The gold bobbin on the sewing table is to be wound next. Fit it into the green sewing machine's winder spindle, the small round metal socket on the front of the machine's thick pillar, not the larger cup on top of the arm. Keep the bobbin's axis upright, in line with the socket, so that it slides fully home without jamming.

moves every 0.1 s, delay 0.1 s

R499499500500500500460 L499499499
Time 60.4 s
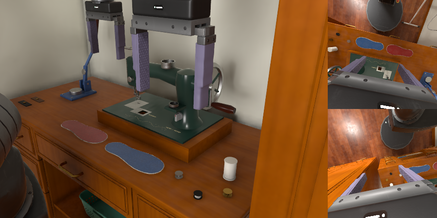C524 R503543362500600500425500566110e429470323 L459552472500600501425500566110e388477426

R503503504500500500460
R509510511501500499460
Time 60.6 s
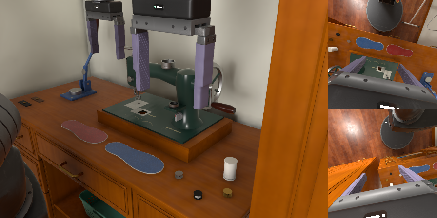C524 R504544363500600500425500566110e430470323 L459552472500600501425500566110e388477426

R517517518 L499500500
R522522524502500498460
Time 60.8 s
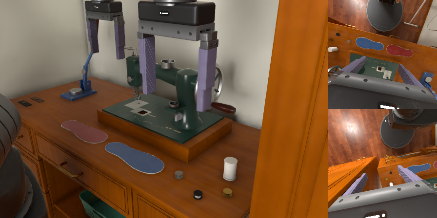C524 R508548367500600500425500566095e435470324 L459552472500600501425500566110e388477426

R525526528502500498460
R527530530502500498460
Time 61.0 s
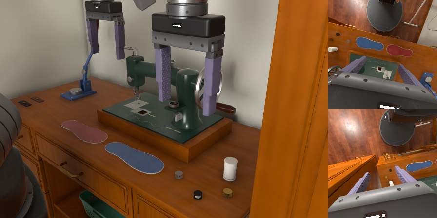C524 R512552372501600502425500566081e439470324 L459552472500600501425500566110e388477426

R528532530503500497461
R526534530503500497500
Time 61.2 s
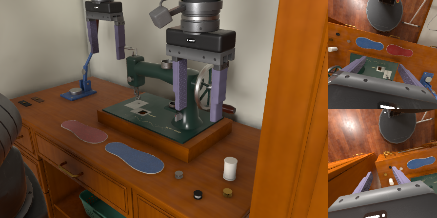C524 R518559378502600503425500566063e450471325 L459552472500600501425500566110e388477426

R525535529503500497500
R524537528503500497500
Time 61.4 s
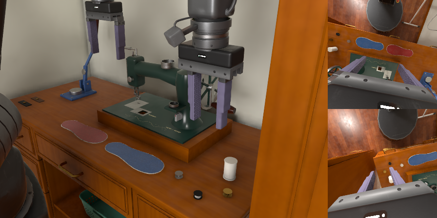C524 R524567385503600504425500566045e460474326 L459552472500600501425500566110e388477426

R523538526503500497500
R522540524503500497500
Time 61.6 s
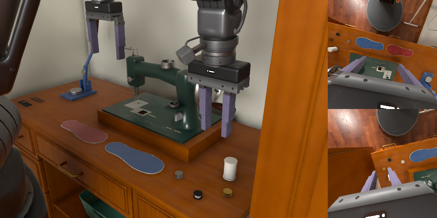C524 R530575391505600506425500566038e470478327 L459552472500600501425500566110e388477426

R520543522503500497500
R518544520503500497500
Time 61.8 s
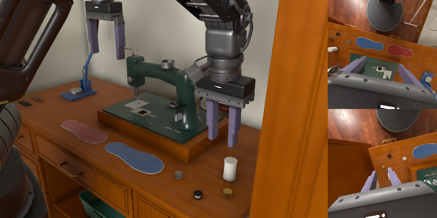C524 R535585396506600508425499566038e479483329 L459552472500600501425500566110e388477426

R515546517502500497500e530526510
R512547514502500497500
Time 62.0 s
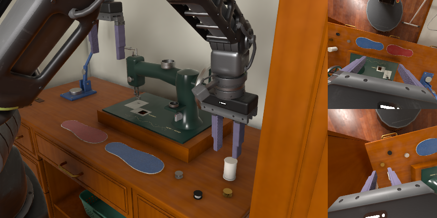C524 R539598401508599510425500566038e490491333 L459552472500600501425500566110e388477426

R509546510503500497500
R506541506503500497500
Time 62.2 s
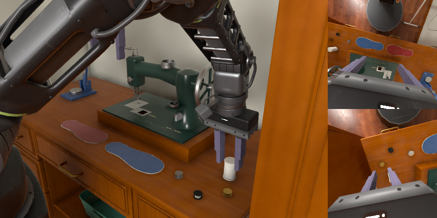C524 R541606403509599511425499566038e493494335 L459552472500600501425499566110e388477426

R502532503
R500521501501500498500
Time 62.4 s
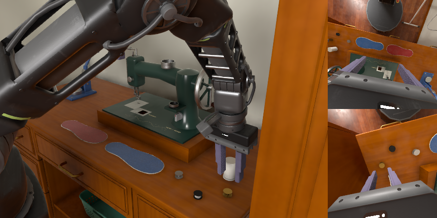C524 R542615404510599512425499566038e496499337 L459552472500600501425499566110e388477426

R500510500
R499503499
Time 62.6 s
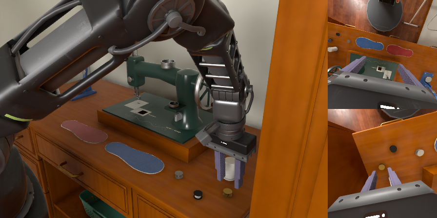C524 R543619404511599513425500566038e498501338 L459552472500600501425499566110e388477426

hold
R499499500
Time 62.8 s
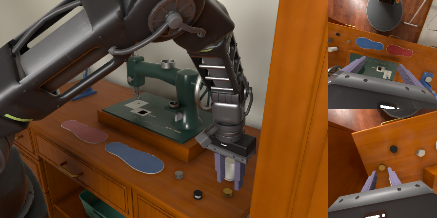C524 R543619404511599513425500566038e498501338 L459552472500600501425500566110e388477426

hold
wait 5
R499506499
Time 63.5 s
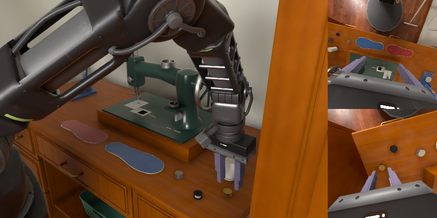C524 R543619405511598513425500566038e498501338 L459552472500600501425499566110e388477426

R498513499
R499512500
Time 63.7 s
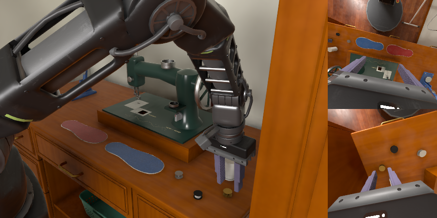C524 R542621404511599513425500566038e499502339 L459552472500600501425500566110e388477426

R499508500
R499505500
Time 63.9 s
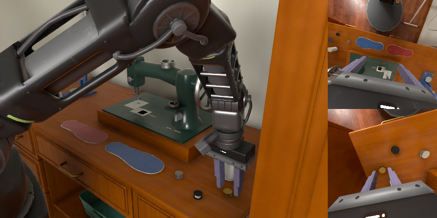C524 R543624404511599513425500566038e500503339 L459552472500600501425499566110e388477426

R499503500
hold
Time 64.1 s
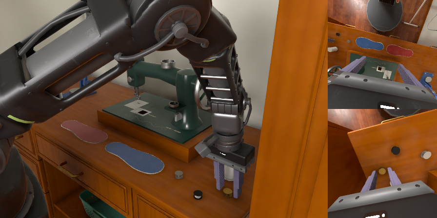C524 R542625404511599513425500566038e500504340 L459552472500600501425499566110e388477426

hold
R499499500500500500480
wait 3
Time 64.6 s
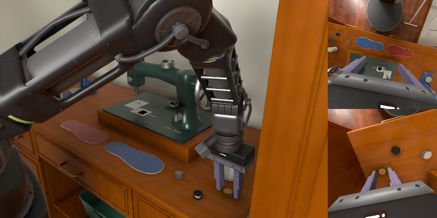C524 R542625404511599513425500566038e500504340 L459552472500600501425500566110e388477426

hold
hold
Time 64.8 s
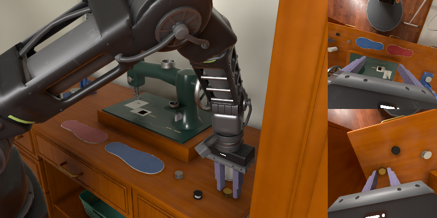C524 R542625404511599513425500566030e500504340 L459552472500600501425500566110e388477426

hold
hold
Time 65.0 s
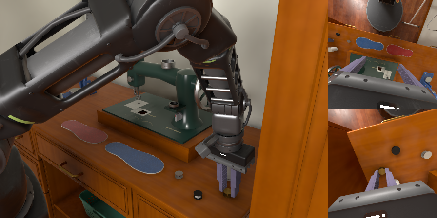C524 R542625404511599513425500566022e500504340 L459552472500600501425499566110e388477426

R499498499500500499496
hold
R499499500500500500500
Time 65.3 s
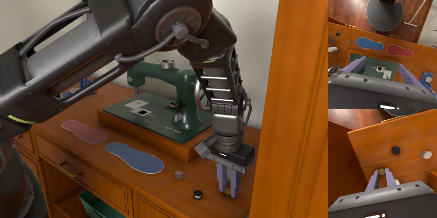C524 R542625404512598513425500566022e500504340 L459552472500600501425499566110e388477426

hold
hold
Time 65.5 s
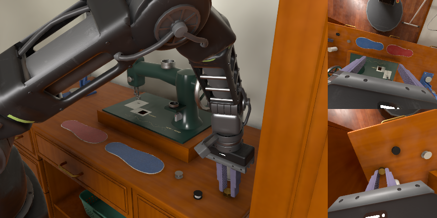C524 R542625404512598513425500566022e500504340 L459552472500600501425500566110e388477426

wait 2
R498498500
hold
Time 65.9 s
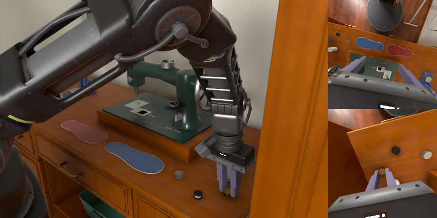C524 R542625404511599513425500566022e500504340 L459552472500600501425499566110e388477426

hold
hold
R498491500 L494499502
